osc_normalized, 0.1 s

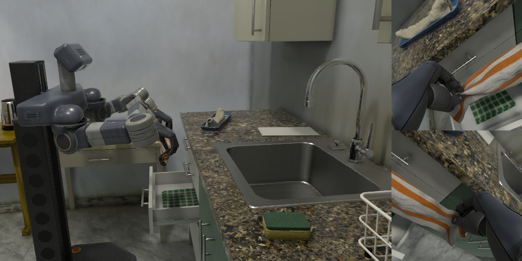R 424 -41 863, 0 0 -100, 100 0 0, 0, tips 18 55 122, 22 68 127, 4 67 125, -12 59 122, -28 61 109. L 424 206 864, 0 -1 -100, -100 0 0, 0, tips 16 -39 124, 21 -52 126, 5 -51 127, -12 -47 121, -28 -49 110. Base. Camera 389 -1378 1334, 12 95 -27, 99 -13 -1

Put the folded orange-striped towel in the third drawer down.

[-0.010, 0.097, -0.105, -0.005, 0.002, 0.000, 1.00, 0.000, 0.000, 0.000, 0.000, 0.000, 0.000, 0.000, 0.000, 0.000, 0.000, 0.000, 0.000, 0.000, 0.000, 0.000, -0.010, 0.099, -0.109, 0.000, 0.000, 0.000, 1.00, 0.000, 0.000, 0.000, 0.000, 0.000, 0.000, 0.000, 0.000, 0.000, 0.000, 0.000, 0.000, 0.000, 0.000, 0.000, 0.000, 0.000, 0.000]
